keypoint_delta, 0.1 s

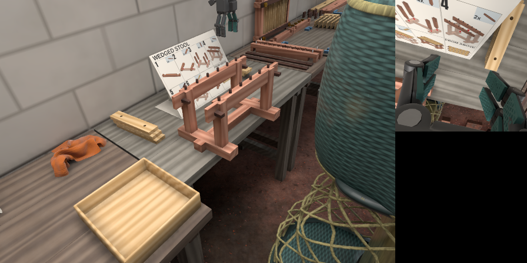R 103 356 1272, -1 100 -1, 70 1 72, 76. Base. Camera 1438, -6 59 81, 100 10 0

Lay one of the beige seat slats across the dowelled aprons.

R510484560501502502500500503 B500500500
